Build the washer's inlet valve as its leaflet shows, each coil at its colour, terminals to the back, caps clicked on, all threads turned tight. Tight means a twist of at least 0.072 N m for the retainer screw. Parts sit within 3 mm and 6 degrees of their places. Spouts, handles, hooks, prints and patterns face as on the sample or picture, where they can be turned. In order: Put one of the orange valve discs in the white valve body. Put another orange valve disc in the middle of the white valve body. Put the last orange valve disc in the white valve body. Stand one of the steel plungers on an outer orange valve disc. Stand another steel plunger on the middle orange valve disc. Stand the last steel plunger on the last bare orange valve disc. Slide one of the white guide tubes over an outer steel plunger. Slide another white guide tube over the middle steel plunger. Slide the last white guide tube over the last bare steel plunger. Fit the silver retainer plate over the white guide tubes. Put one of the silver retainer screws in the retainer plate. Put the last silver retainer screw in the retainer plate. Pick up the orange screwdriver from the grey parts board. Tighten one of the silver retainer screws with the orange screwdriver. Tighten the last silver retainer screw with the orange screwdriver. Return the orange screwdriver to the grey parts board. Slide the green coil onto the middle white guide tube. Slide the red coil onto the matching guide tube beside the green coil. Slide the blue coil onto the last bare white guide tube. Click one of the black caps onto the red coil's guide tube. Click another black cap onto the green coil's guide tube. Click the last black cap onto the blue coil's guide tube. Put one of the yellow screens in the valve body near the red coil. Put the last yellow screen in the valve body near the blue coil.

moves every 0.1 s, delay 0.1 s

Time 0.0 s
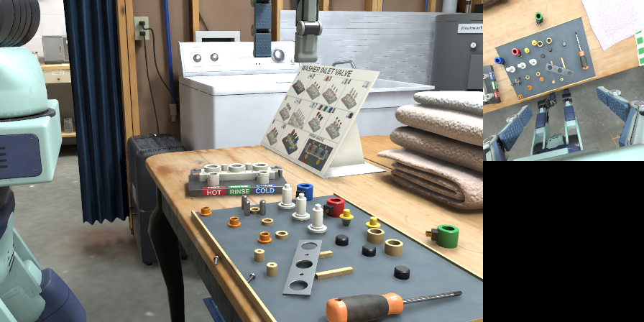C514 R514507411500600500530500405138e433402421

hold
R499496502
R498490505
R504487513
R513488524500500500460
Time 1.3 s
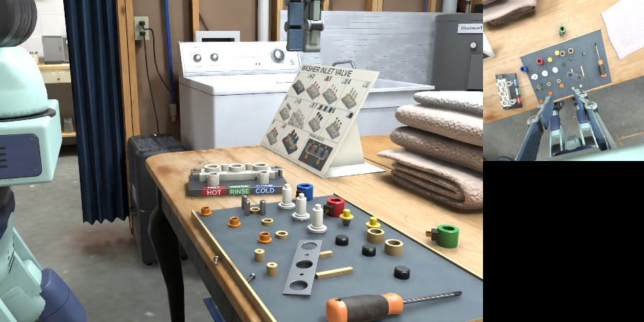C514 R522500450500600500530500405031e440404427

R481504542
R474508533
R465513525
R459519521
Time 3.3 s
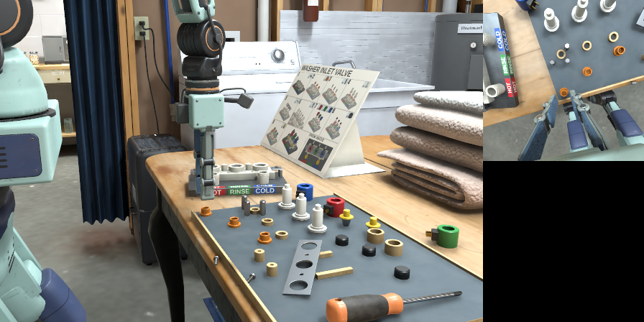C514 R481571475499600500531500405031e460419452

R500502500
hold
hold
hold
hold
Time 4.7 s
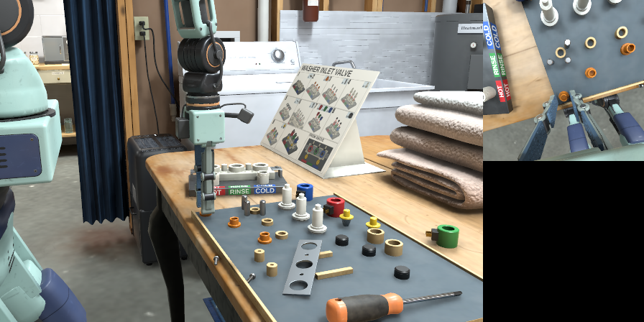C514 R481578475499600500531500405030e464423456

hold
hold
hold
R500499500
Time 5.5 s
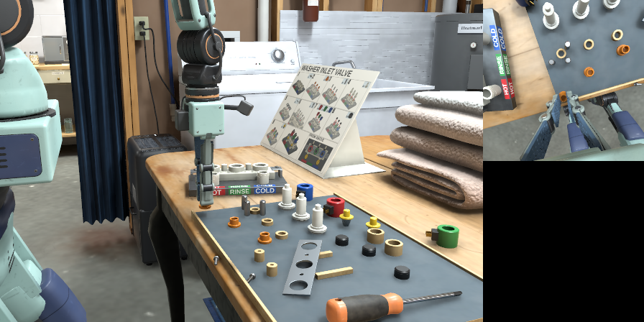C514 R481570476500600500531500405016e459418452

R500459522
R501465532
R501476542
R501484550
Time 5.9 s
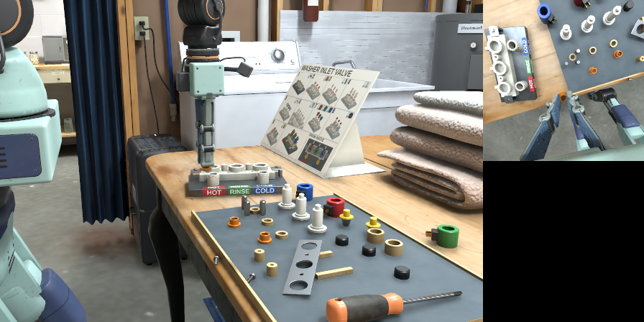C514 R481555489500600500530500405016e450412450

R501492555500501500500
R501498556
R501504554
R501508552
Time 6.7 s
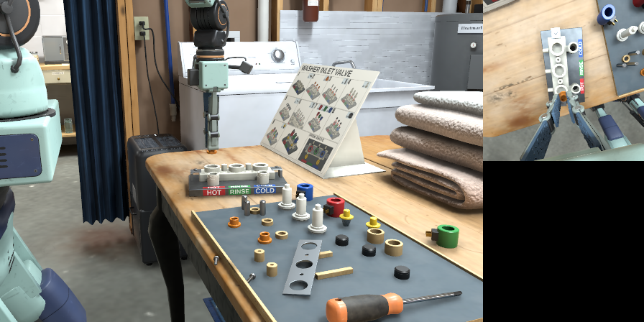C514 R482561528499600499529500404016e454427473

R500507500
R500503499
hold
R500501500500501500500
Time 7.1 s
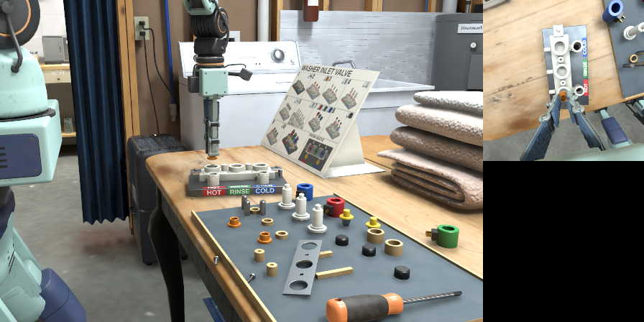C514 R481563528499600500529500404016e455428474

hold
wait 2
R500501500
R500503499
R500505499
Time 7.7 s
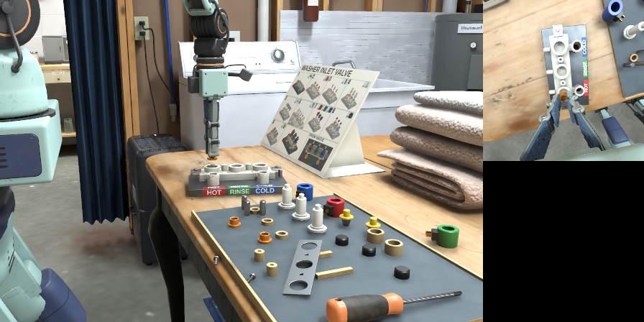C514 R481563528499600500528500404016e455429474

R500506499
R500506500
R500506500
R500505500
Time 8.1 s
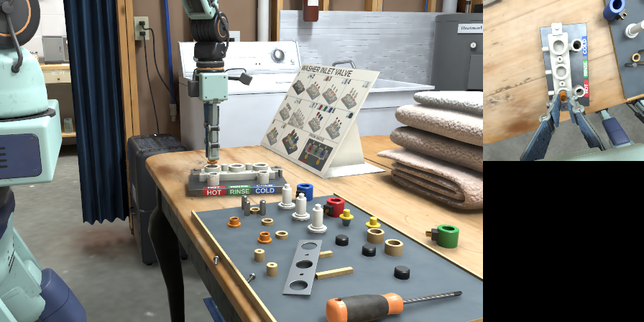C514 R481566528499600500528500404016e455430475

R500504500
R500504500
R500503500
R500503500
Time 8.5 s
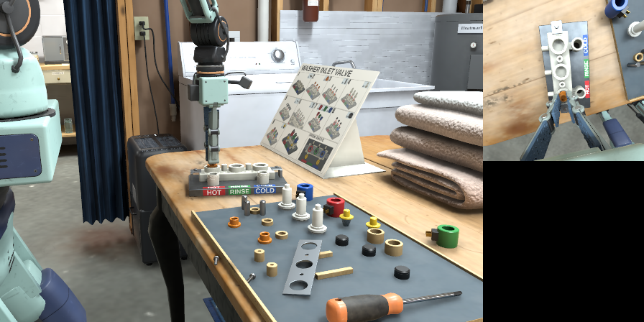C514 R481568528499600500528500404016e456431476

R500504500
R500504500
R500503500
R500502500
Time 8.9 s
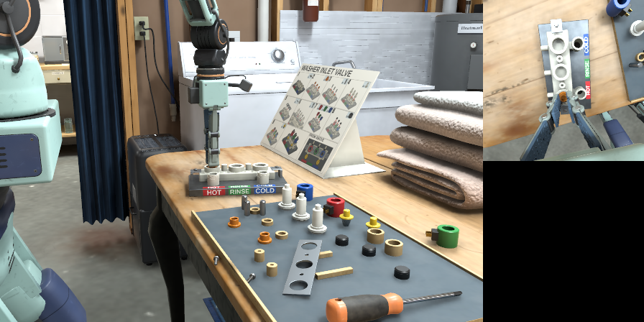C514 R481569528499600500528500404016e456432476

hold
hold
R500500500500500501510
R500500500500500501506
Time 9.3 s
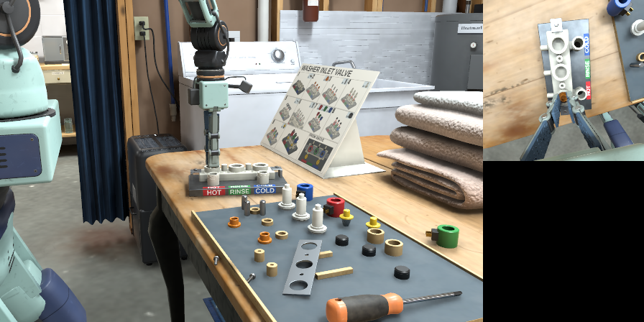C514 R481570528499600500528500404017e457432476

hold
hold
hold
R500494499
R501486497
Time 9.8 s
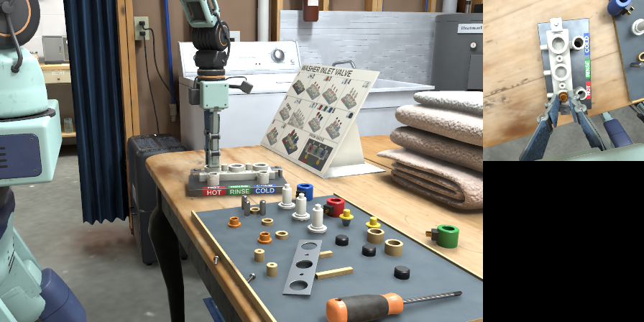C514 R481569528499600500528500404023e457432476

R503480487
R505478474500500500508
R508481461
R510487453
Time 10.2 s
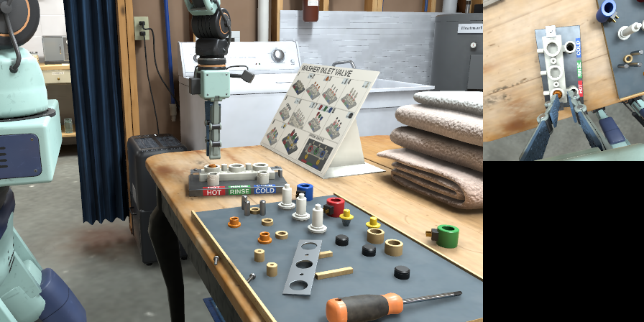C514 R483561520499600500528501404023e455423467

R510494450
R510497449
R510499448
R511500448e505491471
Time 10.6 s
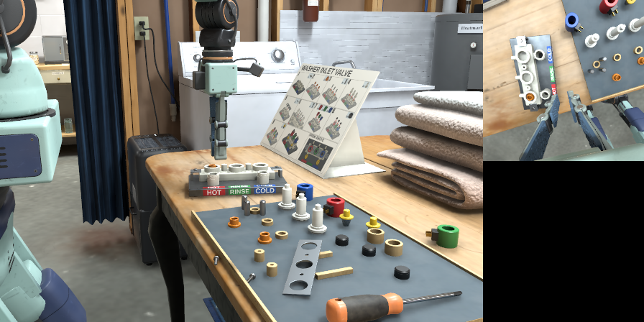C514 R488558498499600501528501404028e456417454

R511503448
R510505448
R510509449
R510514453
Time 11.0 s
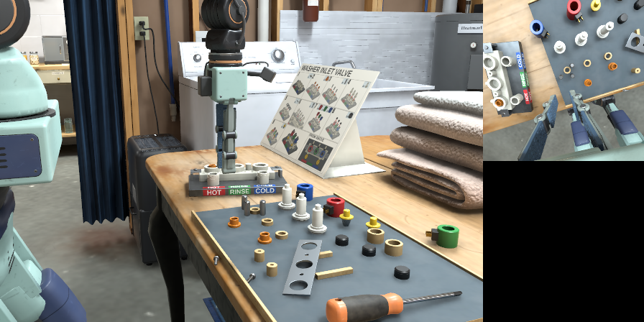C514 R493559475499600501528501404031e459415442

R507522464
R505526477
R502523489
R501516496
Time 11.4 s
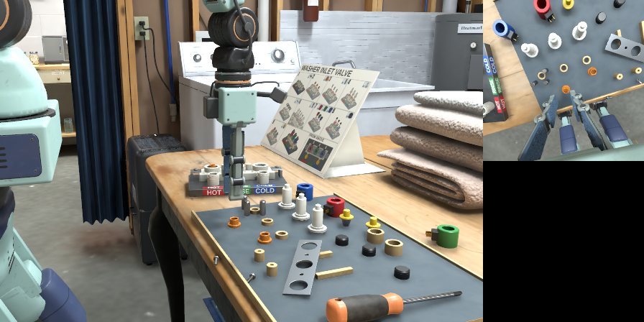C514 R496569461498600501528501404031e467420440

R500508500
R500503501
hold
hold
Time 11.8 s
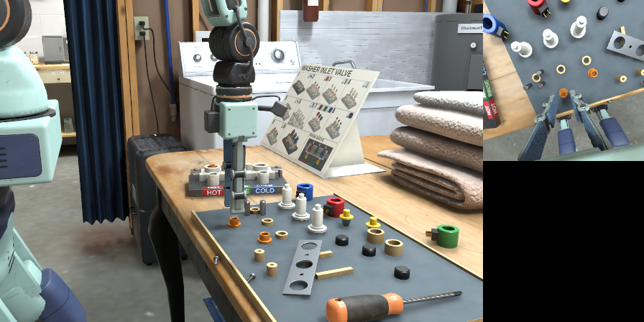C514 R496572461499600500528501404031e468421441

hold
R500501500
hold
R500500500
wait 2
R499503500
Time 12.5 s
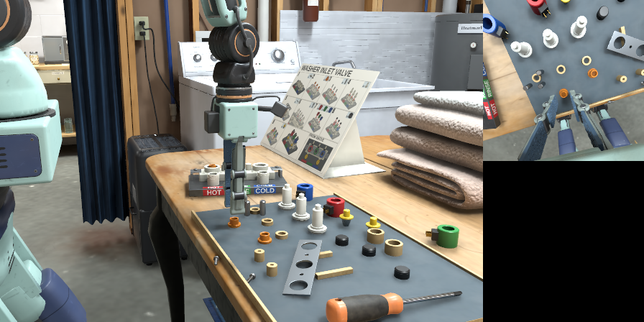C514 R496572461499600500528501404031e468421441

R499506500
R500509499
R500511500
R500509500
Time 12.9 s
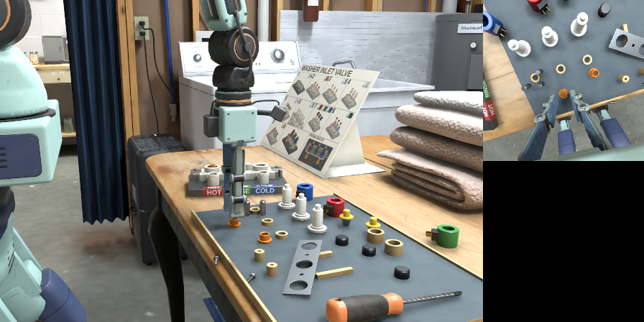C514 R496575461499600500528501404031e471424443

R500505500
R500502500
hold
hold
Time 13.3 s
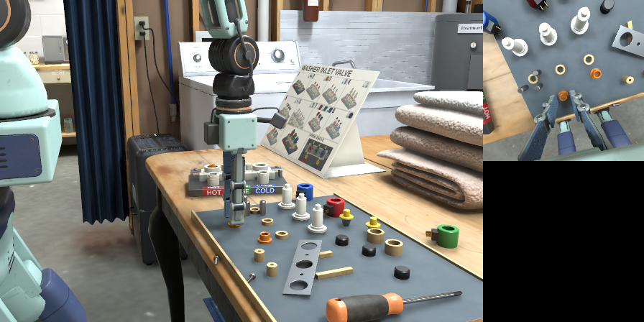C514 R496578461499600500528501404031e471424444

R500500500500500499483
hold
hold
hold
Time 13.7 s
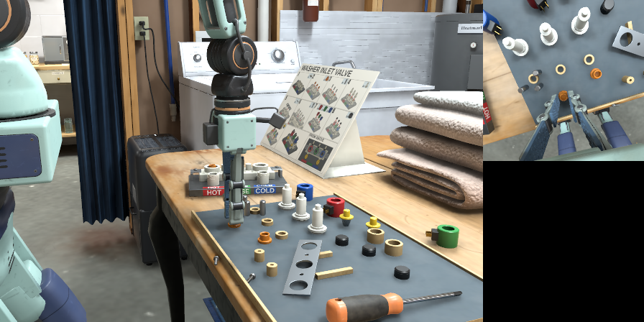C514 R496578461500600500528500404017e471424444

R500499500
R500493500
R500484501500500500496
R500473505
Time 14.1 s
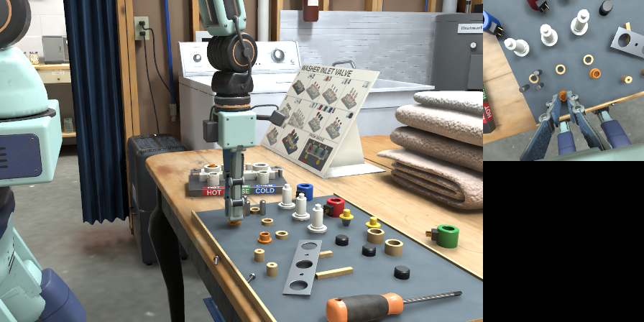C514 R496574461500600500528500404017e469422443

R500464511
R500463520
R500467528
R500474538
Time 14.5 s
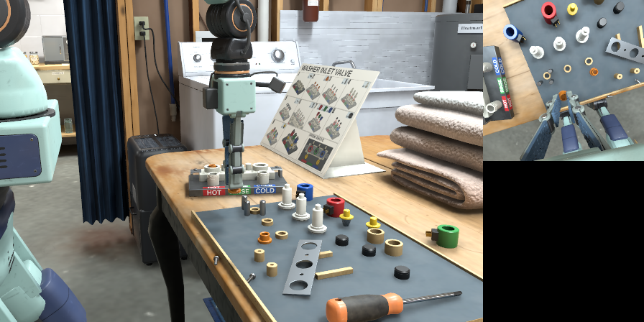C514 R496559469500600500528500404016e458414441

R501480545
R501488548
R500493551
R500497551
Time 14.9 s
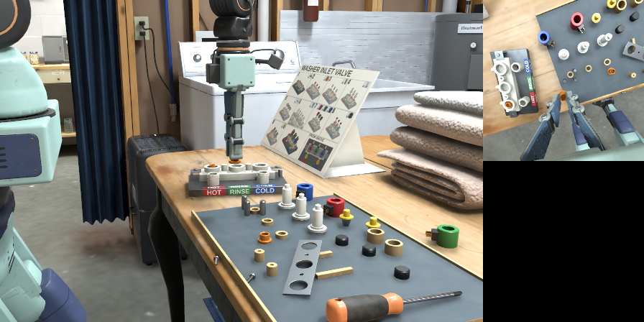C514 R496553490499600499528500404016e456415449

R501500552
R501503552
R500505550
R500508550e510521526
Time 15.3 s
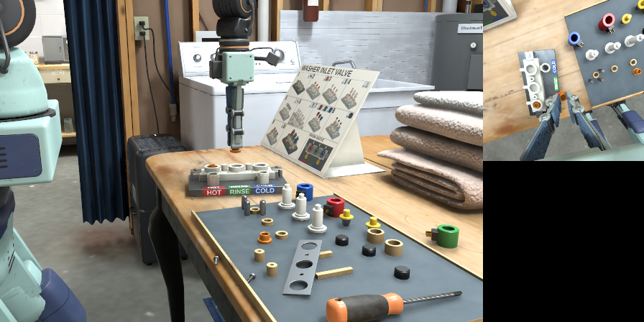C514 R495554512499600499528500404016e458422461

R500513546e510523526
R501520537
R500523525
R500519513
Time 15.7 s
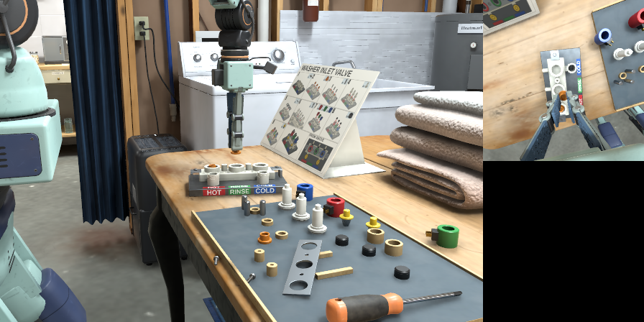C514 R495561528499600499528500404016e462432472

R501513504
R501506499
R500503499
hold
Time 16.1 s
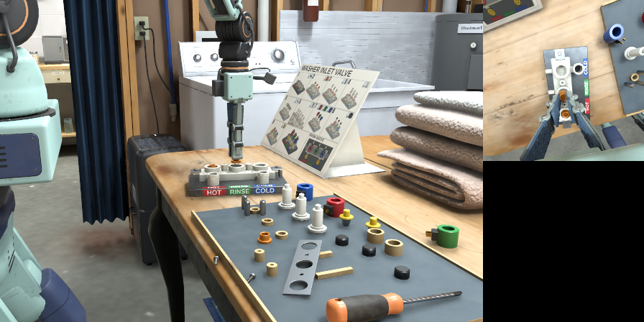C514 R495565529499600500528500404016e463434474

hold
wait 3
R501501500
R501504500500500501500
R501505500
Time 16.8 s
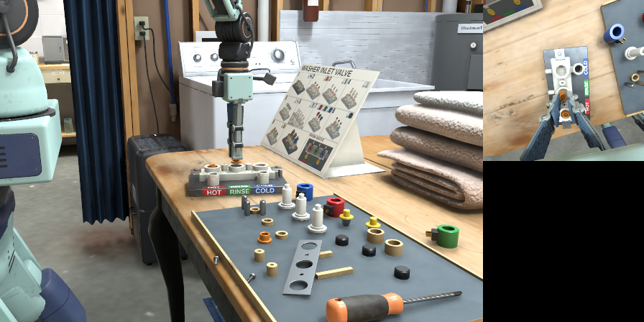C514 R495566529499600500528500404016e463435474

R501504500
R500504500
R500504499
R500504500
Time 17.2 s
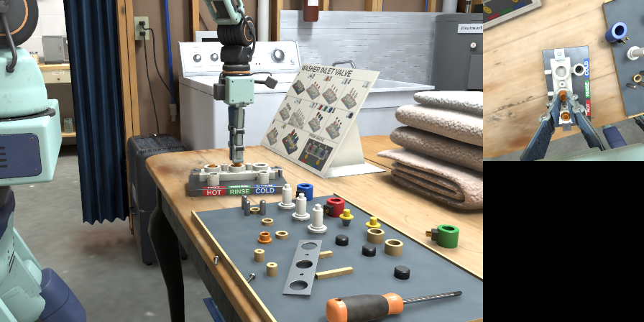C514 R496568529499600500528500404016e464436474

R500504500
R500504500
R500503500
R500502500
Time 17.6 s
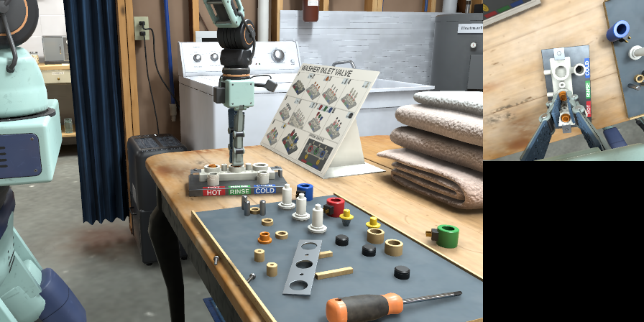C514 R496569529499600500528500404016e465437475

hold
hold
R500500500500500500510
R500500500500500500506
hold
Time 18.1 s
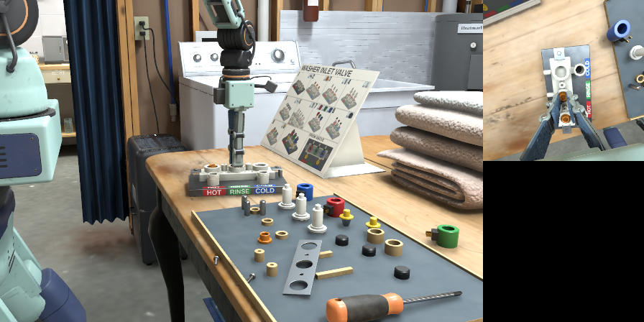C514 R496570529499600500528500404020e465437475

hold
hold
R500494499
R500487497
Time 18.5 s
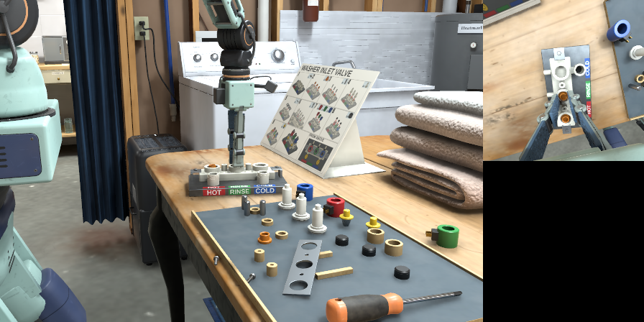C514 R496569529499600500528500404023e464437475

R502481488
R503478476500500500508
R505481463
R506486454
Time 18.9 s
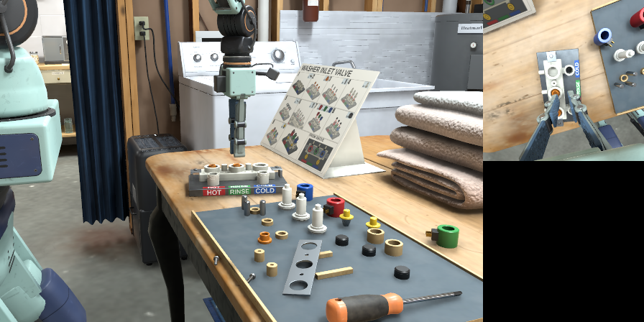C514 R497560519499600500528501404030e462428466

R508492451
R508495450
R507498449
R507499449
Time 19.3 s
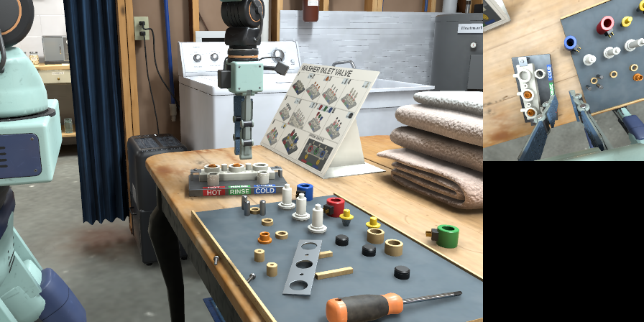C514 R501557495499600501528501404031e462421454

R507500449
R508500449499500500500
R508501449
R508502450
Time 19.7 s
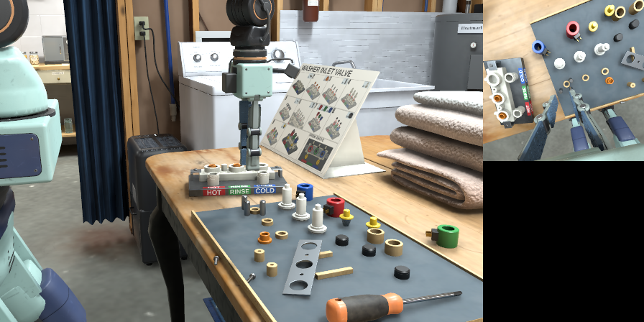C514 R504557475499600501528501404031e462417443

R507503449
R507505449
R507510452499500500500
R507516456
